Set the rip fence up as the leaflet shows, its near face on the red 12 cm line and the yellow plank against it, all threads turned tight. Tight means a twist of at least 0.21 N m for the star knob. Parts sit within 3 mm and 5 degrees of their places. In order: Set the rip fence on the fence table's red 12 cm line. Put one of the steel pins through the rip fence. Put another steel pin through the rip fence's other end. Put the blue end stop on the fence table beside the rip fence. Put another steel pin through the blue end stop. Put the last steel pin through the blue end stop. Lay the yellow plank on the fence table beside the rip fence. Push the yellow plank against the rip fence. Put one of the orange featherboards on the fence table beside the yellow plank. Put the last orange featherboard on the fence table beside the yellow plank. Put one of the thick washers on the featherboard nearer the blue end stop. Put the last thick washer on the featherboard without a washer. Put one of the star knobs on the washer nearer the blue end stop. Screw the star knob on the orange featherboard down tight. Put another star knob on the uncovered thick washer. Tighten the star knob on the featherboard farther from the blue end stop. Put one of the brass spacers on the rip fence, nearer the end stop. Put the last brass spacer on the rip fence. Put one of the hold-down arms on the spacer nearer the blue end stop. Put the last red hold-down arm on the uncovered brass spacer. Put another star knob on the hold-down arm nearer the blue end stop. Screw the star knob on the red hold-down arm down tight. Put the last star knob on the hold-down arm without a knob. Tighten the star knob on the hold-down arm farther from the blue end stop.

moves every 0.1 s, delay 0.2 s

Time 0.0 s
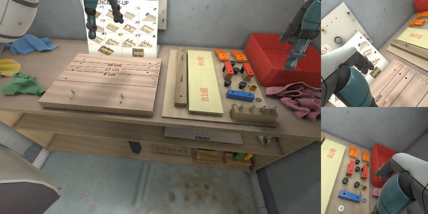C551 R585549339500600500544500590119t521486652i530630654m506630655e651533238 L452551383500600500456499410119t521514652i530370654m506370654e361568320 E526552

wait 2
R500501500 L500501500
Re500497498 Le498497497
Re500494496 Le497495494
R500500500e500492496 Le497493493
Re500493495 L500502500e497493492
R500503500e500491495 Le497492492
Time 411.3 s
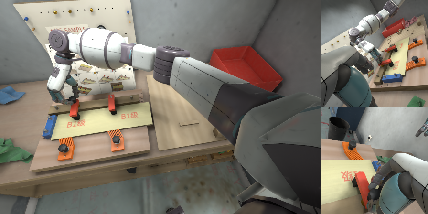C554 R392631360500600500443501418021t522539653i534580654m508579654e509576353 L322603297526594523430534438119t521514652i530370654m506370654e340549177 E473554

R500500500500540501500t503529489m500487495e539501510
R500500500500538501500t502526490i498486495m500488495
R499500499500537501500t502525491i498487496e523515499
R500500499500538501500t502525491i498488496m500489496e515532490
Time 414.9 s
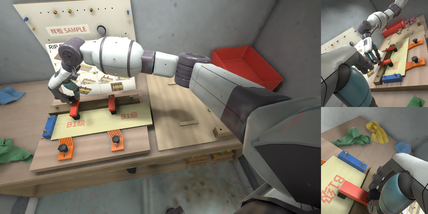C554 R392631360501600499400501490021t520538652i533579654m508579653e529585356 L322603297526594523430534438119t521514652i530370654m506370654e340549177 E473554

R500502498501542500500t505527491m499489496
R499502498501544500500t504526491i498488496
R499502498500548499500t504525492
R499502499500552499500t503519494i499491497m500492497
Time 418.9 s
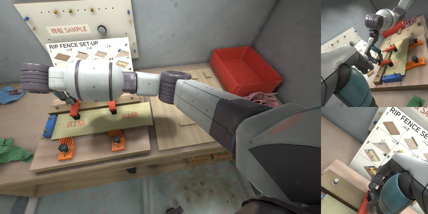C553 R392631359499600499476500597025t521536653i534582655m508581654e514596346 L322603297526594523430534438119t521514652i530370654m506370654e341549177 E473554

R502500501499449500500t500495500i500505500m500506500e535479520
R500500501499454501500m501505500e525477517
R499500501498458501500m501502500
R500499501498460501500i499500500
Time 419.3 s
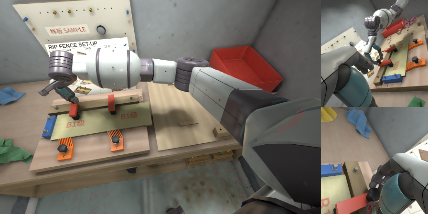C554 R392631359501600501413501549033t521533653i534586655m508586654e528588354 L322603297526594523429534438119t521514652i530370654m506370654e340549176 E473554

R500499501498461501500m500499500
R500500501499462501500i500499500
R499500501499462500500
R498500500499461500500
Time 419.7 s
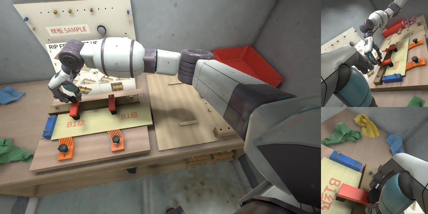C554 R392631360501600501400501493036t521530653i533587655m509586654e531582358 L322603297526594523429534438119t521514652i530370654m506370654e340549176 E473554

R498499500498460500500t500502500i500498500m500498500
R498500499499457499500t500505500i500495500m500495500
R498499499499455499500i500495500e450485489
R498498499499468500500t500504500i500495500m500495500
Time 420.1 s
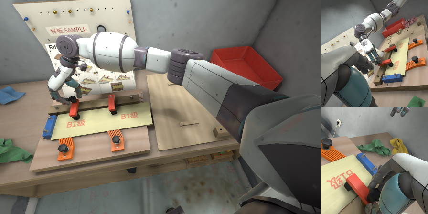C554 R392631360500600501416501446035t521531653i534586655m509586654e522581356 L322603297526594523429534438119t521514652i530370654m506370654e340549176 E473554

R499498499499486500500t500503500i500495500m500501500
Rt500503499i500498499m500499499
R501499500t501517495i499492497m500492497
Rt502526491i498488496m499487495
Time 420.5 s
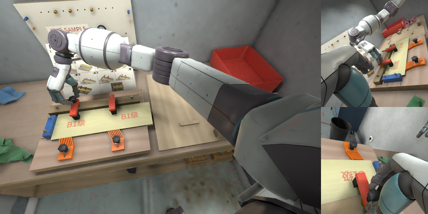C554 R392631360500600500448500415026t522534653i534580655m509581654e508577353 L322603297526594523430534438119t521514652i530370654m506370654e341549176 E473554

hold
R500499500500507500500t503525492i498487497m499488496
R500500500500525500500
R501500499501540500500i498488496e544508511
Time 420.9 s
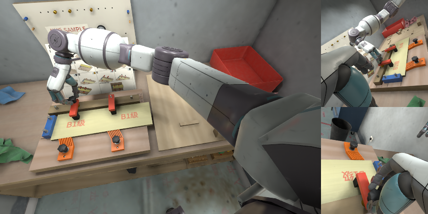C554 R392631360501600500447500415022t522537652i534579654m508580654e508577352 L322603297526594523429534438119t521514652i530370654m506370654e340549176 E473554

R501500499500544500500t502525492
R501500500500542501500t503527491i497487496m500488496
R500501499500540501500t503529490i497486496m500487495e529520500
R500501499500539501500t504530489i497484495m500485494e521526494
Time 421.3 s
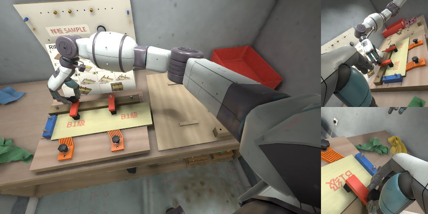C554 R392631360502600500414501449022t521537653i534579654m508579654e521580356 L322603297526594523429534438119t521514652i530370654m506370654e340549177 E473554

R500501499500539501500i498485495m500486494
R500501500501539500500t504527491i498486496m500487495
R500501499501540499500i498487496
R500501499501541499500t503525492m499488496
